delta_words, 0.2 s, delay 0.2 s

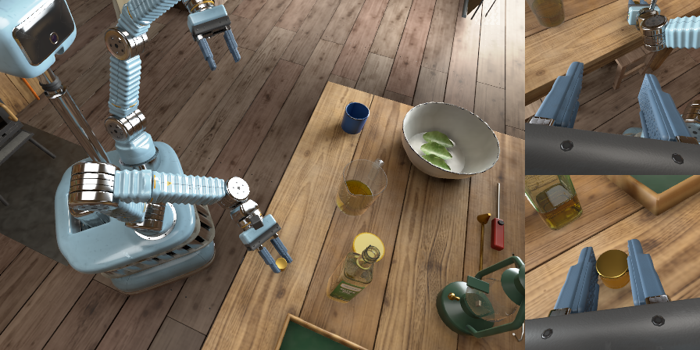R 74 822 266, 59 41 -70, -76 0 -64, 31. L -81 524 692, 41 60 -69, -88 6 -47, 56. Camera 869, 3 84 55, 100 -3 0

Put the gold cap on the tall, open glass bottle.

R right 28 up 85 near 7 ccw 6 close 30 L right 0
